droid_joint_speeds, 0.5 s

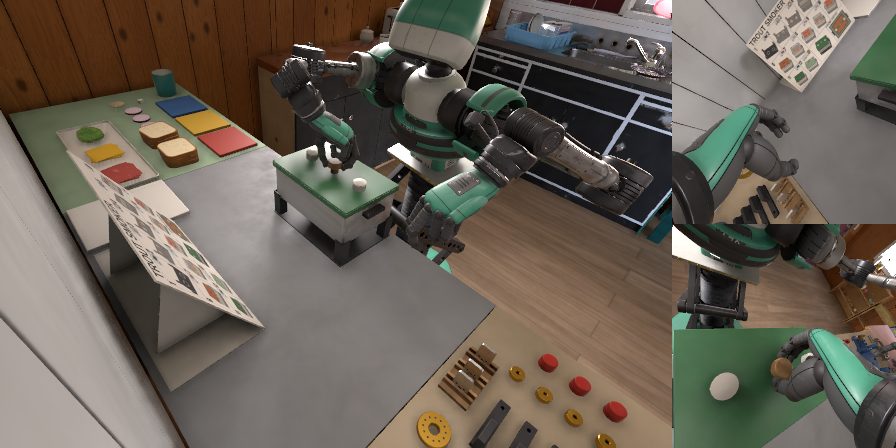R joints 113 7 -84 64 133 -98 -81, 460 72 195, 1 -2 -100, -83 56 -2, 27, tips 15 27 124, 24 69 125, 5 70 125, -10 40 63, -21 39 57. L joints 107 89 -68 106 96 -79 3, 484 405 231, 0 0 -100, -97 26 0, 45, tips 15 -17 124, 24 -77 125, 6 -76 126, -10 -40 66, -21 -39 60. Torso joints 174. Base. Camera 904 668 638, -47 -60 -65, -82 57 7

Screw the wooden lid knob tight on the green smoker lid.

[0.42, 0.63, -0.39, 1.11, -0.56, 1.32, 2.29, 0.87, 0.000, 0.000, 0.000, 0.000, -0.002, -0.002, 0.000, 0.000, 0.000, 0.000, 0.002, -0.009, 0.000, 0.002, -0.008, 0.00, 0.00, 0.00, -0.01, 0.00, 0.00, 0.00, 0.54, 0.000, 0.000, 0.000, 0.000, 0.000, 0.000, 0.000, 0.000, 0.000, 0.000, 0.000, 0.000, 0.000, 0.000, 0.000, -0.002, 0.000, 0.000, 0.000]
